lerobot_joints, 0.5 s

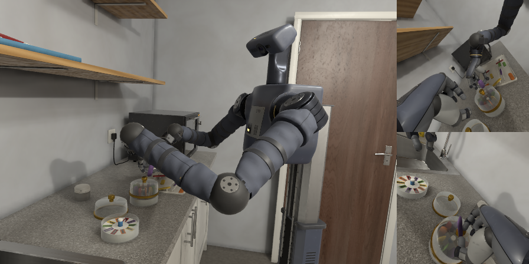R joints 22 50 -32 122 39 -65 37, 500 -198 124, 6 16 -99, 97 22 10, 7, tips 18 31 107, 18 61 109, 6 45 66, -10 42 58, -22 41 53. L joints 51 25 -44 89 100 -65 -50, 529 -19 229, 0 -49 -87, 0 87 -49, 8, tips 15 -30 125, 15 -63 126, 6 -43 75, -10 -40 66, -21 -39 60. Torso joints 840. Base. Camera 491 898 463, -17 -98 -13, -98 17 5
{"right_j1.pos": 22.0, "right_j2.pos": 50.1, "right_j3.pos": -31.9, "right_j4.pos": 121.7, "right_j5.pos": 38.9, "right_j6.pos": -65.4, "right_j7.pos": 36.7, "right_grip.pos": 7, "right_thumb_x.pos": 17.8, "right_thumb_y.pos": 30.9, "right_thumb_z.pos": 106.8, "right_index_x.pos": 17.9, "right_index_y.pos": 61.0, "right_index_z.pos": 108.9, "right_middle_x.pos": 6.4, "right_middle_y.pos": 44.7, "right_middle_z.pos": 65.6, "right_ring_x.pos": -10.5, "right_ring_y.pos": 41.6, "right_ring_z.pos": 58.1, "right_little_x.pos": -21.9, "right_little_y.pos": 40.6, "right_little_z.pos": 52.9, "left_j1.pos": 50.5, "left_j2.pos": 24.9, "left_j3.pos": -43.8, "left_j4.pos": 89.1, "left_j5.pos": 100.0, "left_j6.pos": -65.1, "left_j7.pos": -50.2, "left_grip.pos": 9, "left_thumb_x.pos": 15.2, "left_thumb_y.pos": -30.0, "left_thumb_z.pos": 124.6, "left_index_x.pos": 15.2, "left_index_y.pos": -63.0, "left_index_z.pos": 125.6, "left_middle_x.pos": 6.1, "left_middle_y.pos": -43.4, "left_middle_z.pos": 74.5, "left_ring_x.pos": -9.8, "left_ring_y.pos": -40.4, "left_ring_z.pos": 65.9, "left_little_x.pos": -21.3, "left_little_y.pos": -39.4, "left_little_z.pos": 59.5, "t1.pos": 840.3, "forward.pos": 0.0, "left.pos": 0.0, "turn_left.pos": 0.0}

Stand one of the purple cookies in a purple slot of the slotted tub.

{"right_j1.pos": 21.3, "right_j2.pos": 37.9, "right_j3.pos": -32.0, "right_j4.pos": 122.8, "right_j5.pos": 33.1, "right_j6.pos": -73.4, "right_j7.pos": 55.0, "right_grip.pos": 0, "right_thumb_x.pos": 18.1, "right_thumb_y.pos": 33.8, "right_thumb_z.pos": 104.9, "right_index_x.pos": 19.0, "right_index_y.pos": 55.7, "right_index_z.pos": 106.4, "right_middle_x.pos": 6.4, "right_middle_y.pos": 44.7, "right_middle_z.pos": 65.5, "right_ring_x.pos": -10.6, "right_ring_y.pos": 41.7, "right_ring_z.pos": 57.9, "right_little_x.pos": -21.2, "right_little_y.pos": 40.5, "right_little_z.pos": 53.6, "left_j1.pos": 48.9, "left_j2.pos": 19.2, "left_j3.pos": -49.3, "left_j4.pos": 94.4, "left_j5.pos": 90.6, "left_j6.pos": -58.3, "left_j7.pos": -41.5, "left_grip.pos": 8, "left_thumb_x.pos": 15.3, "left_thumb_y.pos": -30.0, "left_thumb_z.pos": 124.6, "left_index_x.pos": 15.7, "left_index_y.pos": -63.0, "left_index_z.pos": 125.7, "left_middle_x.pos": 6.0, "left_middle_y.pos": -43.2, "left_middle_z.pos": 74.8, "left_ring_x.pos": -9.8, "left_ring_y.pos": -40.5, "left_ring_z.pos": 66.0, "left_little_x.pos": -20.9, "left_little_y.pos": -39.6, "left_little_z.pos": 59.3, "t1.pos": 840.4, "forward.pos": 0.1, "left.pos": 0.0, "turn_left.pos": 0.0}
